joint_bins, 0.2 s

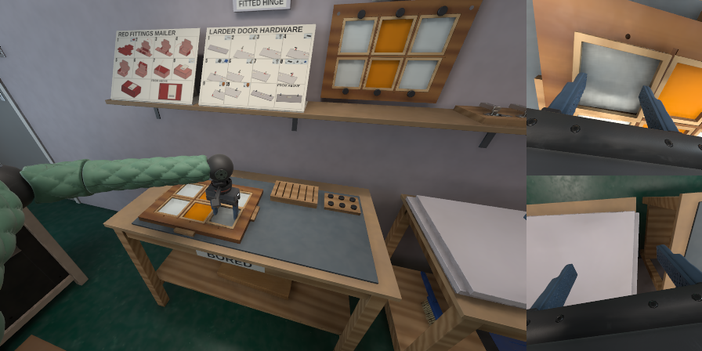R joints -59 85 81 126 101 -109 33, 485 -560 286, 0 0 -100, 0 100 0, 110. L joints 86 52 -94 118 81 -85 57, 680 208 44, 5 3 -100, 17 98 4, 73. Torso joints 444. Base. Head 6 32. Camera 147 7 565, 84 9 -54, 10 -99 0

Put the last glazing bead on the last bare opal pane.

128 128 128 128 128 128 128 255 126 128 129 125 133 130 125 175 128 128 128 128 128 128
